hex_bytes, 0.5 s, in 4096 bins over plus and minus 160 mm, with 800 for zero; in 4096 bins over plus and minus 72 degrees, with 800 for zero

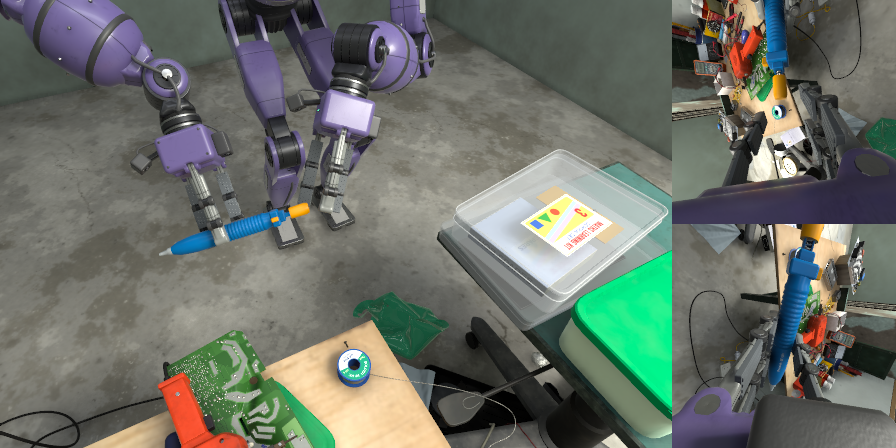R -186 503 460, 34 68 -65, 5 -70 -71, 27. L -19 472 505, -22 72 -66, -19 63 75, 54. Camera 677, 0 73 69, 100 0 0

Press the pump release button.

7FE800800800800800FFFABD80B9F57E59528AA93C
